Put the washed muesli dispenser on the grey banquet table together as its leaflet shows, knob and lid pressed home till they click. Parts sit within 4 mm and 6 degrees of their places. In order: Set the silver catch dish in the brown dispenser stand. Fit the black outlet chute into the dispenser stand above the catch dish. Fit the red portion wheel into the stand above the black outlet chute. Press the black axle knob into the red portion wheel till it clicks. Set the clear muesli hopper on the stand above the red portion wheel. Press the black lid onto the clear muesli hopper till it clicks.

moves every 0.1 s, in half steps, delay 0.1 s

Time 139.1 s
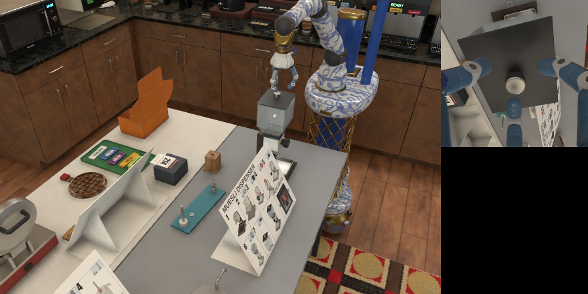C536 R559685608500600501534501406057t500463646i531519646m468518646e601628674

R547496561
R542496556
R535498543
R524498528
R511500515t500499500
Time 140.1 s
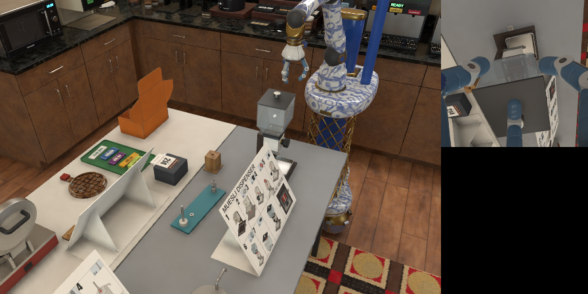C536 R571685624501600502535501406060t500462646i533519646m467519646e617617689

hold
hold
hold
hold
hold
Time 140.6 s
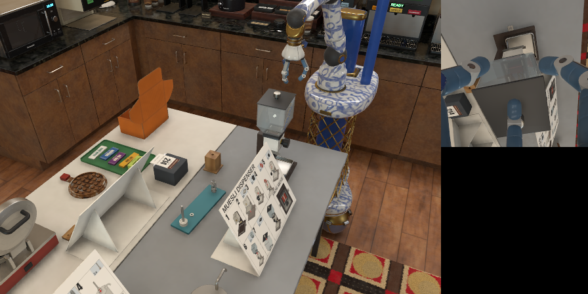C536 R571685624501600502535501406060t500462646i533519646m467519646e617617689

done
